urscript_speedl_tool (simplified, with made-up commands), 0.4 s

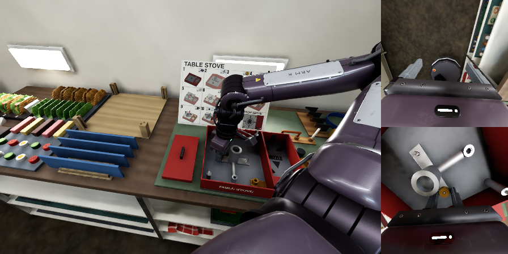R 118 490 362, 0 100 -1, -60 0 -80, 31. L -539 375 -102, 0 100 0, 16 0 99, 110. Base. Head -36 43. Camera 538, 0 68 73, 100 0 0

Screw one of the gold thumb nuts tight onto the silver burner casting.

right: speedl(in_tool([0.000, 0.001, 0.000, 0.00, 0.00, -2.05]), a=5)
right: rq_move(184)
left: speedl(in_tool([0.001, 0.000, 0.000, 0.00, 0.00, 0.00]), a=5)
left: rq_move(0)
set_base([0.000, 0.000, 0.000])
set_head([0.00, 0.00])
